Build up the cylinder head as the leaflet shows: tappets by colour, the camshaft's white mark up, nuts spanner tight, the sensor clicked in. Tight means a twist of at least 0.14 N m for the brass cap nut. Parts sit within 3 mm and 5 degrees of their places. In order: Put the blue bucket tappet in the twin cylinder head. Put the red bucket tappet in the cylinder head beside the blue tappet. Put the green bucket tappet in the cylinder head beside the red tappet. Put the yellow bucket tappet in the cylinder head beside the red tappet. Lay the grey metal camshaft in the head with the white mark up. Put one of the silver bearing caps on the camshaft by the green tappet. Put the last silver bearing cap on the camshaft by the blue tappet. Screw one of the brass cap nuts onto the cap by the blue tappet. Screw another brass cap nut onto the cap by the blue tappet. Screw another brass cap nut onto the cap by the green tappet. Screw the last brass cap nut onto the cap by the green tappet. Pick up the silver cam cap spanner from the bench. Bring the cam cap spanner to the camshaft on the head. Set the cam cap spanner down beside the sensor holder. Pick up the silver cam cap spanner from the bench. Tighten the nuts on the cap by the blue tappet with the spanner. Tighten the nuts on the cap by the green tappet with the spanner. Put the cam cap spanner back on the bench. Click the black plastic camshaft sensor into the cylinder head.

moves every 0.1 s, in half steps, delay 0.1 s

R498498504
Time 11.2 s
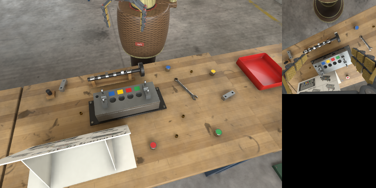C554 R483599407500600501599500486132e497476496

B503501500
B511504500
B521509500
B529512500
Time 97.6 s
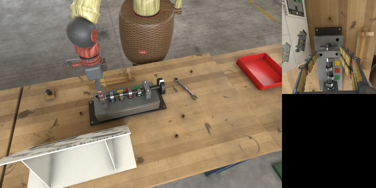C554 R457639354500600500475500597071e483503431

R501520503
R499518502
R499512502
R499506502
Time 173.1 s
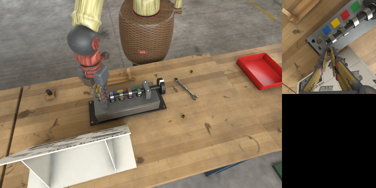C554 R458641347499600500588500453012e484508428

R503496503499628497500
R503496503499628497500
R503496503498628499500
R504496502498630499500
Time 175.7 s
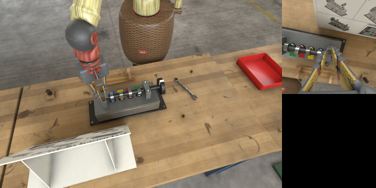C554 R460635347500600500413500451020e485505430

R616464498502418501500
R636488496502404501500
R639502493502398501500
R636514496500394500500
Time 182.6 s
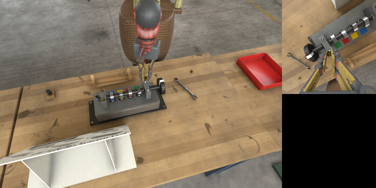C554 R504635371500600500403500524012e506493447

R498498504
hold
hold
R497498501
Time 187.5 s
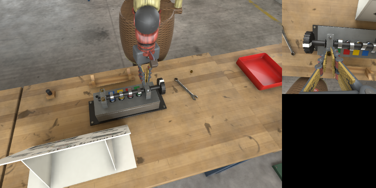C554 R504640372500600500404500473011e505495444

R497498501498518499508
hold
hold
hold
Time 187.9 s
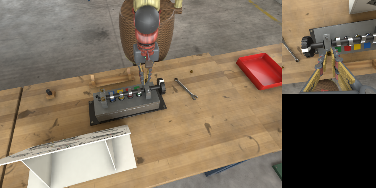C554 R504640372500600500401500486013e505495444

hold
R498498504500492500500
R500496504500450500500
R500496504500404500500
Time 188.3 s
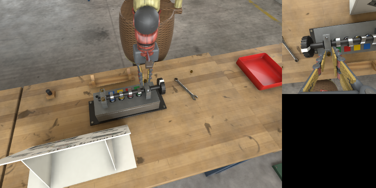C554 R503640372500600500402500481019e505495444

R498496504499376502500
R498498504499372502500
R498498504500372500500
R498498504500372500500
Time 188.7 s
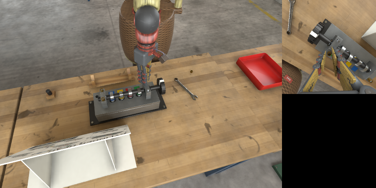C554 R504640372500600500448500414019e505494445

R497496501500372500500
R497496501499372502500
R497496501499372502500
R498498504501370503500
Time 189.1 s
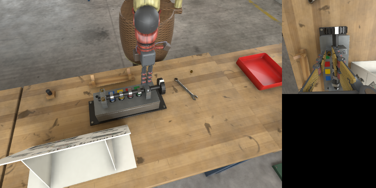C554 R504640372500600500534500406019e505494445

R499496502502370501500
R497496501500372500500
R497496501500372500500
R497498503499372502500
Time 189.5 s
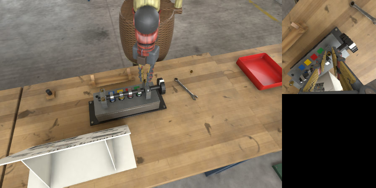C554 R504640372500600500595500468019e505495444

R499498502499372502500
R499498502499372502500
R499496502500370500500
R499496502502370501500
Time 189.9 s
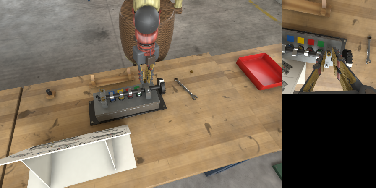C554 R504640372500600500584500554019e505495444

R497496501499372502500
R499498502499372502500
R498496504499372502500
R498496504500374500500
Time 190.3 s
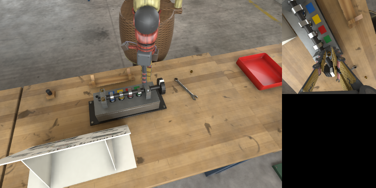C554 R504640372500600500509500600019e505495444

R499496502500388500500
R499498502500408500481
R499498502499446502500
R498496504500478500500
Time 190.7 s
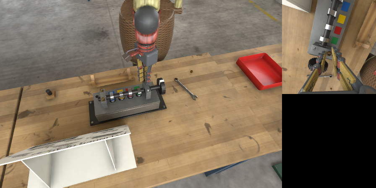C554 R504640372500600500441500581019e505495444

hold
R497496503500500500500
hold
hold
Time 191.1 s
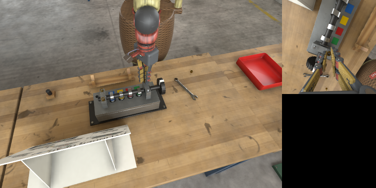C554 R504640372500600500438500578012e505495444

hold
R497496501500508500500
R497496501500550500500
R497496501498596499500
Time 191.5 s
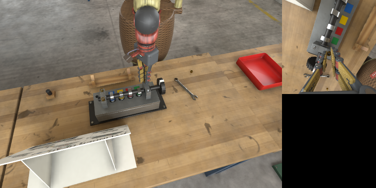C554 R504640372500600500441500581012e505495444

R497496501498624499500
R497496503498630499500
R497496503501630498500
R497496503501628498500
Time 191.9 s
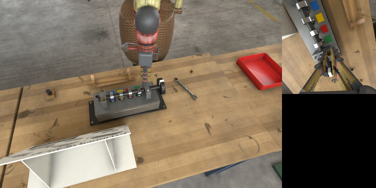C554 R504640372500600500521500598012e505495444

R497496503501630498500
R496496505498630499500
R498496506498630499500
R498496506500630500500
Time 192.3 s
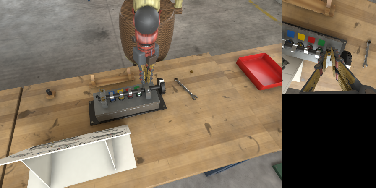C554 R504640372500600499589500545012e505495444

R498496506501630498500
R498496506501630498500
R498496506501630498500
R498496506501630498500
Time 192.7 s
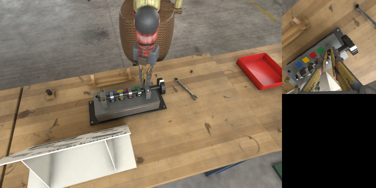C554 R503640372500600500591500458012e505495445

R500496506499630497500
R500496506499630497500
R500496504499628497500
R500496504501628498500
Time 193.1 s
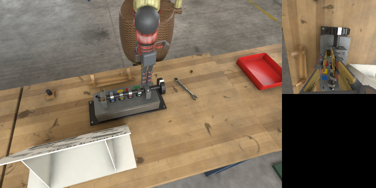C554 R503641372500600500524500403012e505495445

R500496504501630498500
R500496504499630497500
R501496503499630497500
R501496503499628497500
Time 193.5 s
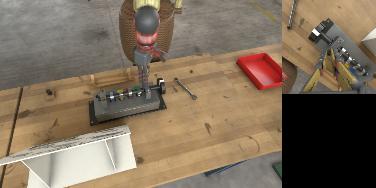C554 R503641372500600500439500420012e505495444

R501496503501614498500
R499496502500592500500
R499496502500556500500
hold
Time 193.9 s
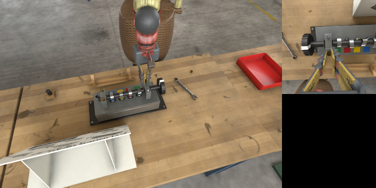C554 R504641372500600500402500481012e505495444

hold
hold
R499496502498500499510
R499496502498500499507
Re500500485
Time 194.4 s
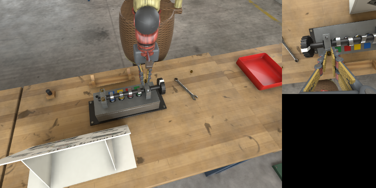C554 R504641372500600500401500485012e505495444

hold
hold
hold
R498496504500474500500
